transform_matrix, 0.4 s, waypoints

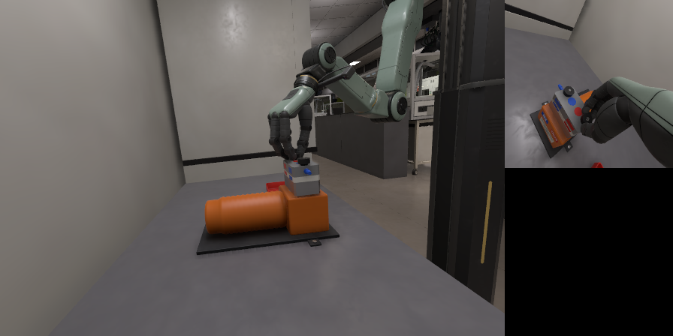R 441 391 181, -1 1 -100, 69 72 0, 17, tips 17 38 148, 31 74 149, 8 75 149, -13 49 71. Camera 391 964 260, 27 -94 -19, -96 -26 -10
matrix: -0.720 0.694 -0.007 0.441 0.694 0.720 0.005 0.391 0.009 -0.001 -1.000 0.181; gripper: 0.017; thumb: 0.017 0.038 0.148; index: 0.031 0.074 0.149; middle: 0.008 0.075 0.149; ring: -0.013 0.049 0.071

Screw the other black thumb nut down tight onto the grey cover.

matrix: -0.215 0.977 -0.003 0.441 0.977 0.215 0.003 0.391 0.004 -0.002 -1.000 0.182; gripper: 0.002; thumb: 0.024 0.062 0.140; index: 0.029 0.062 0.146; middle: 0.008 0.063 0.144; ring: -0.013 0.050 0.068
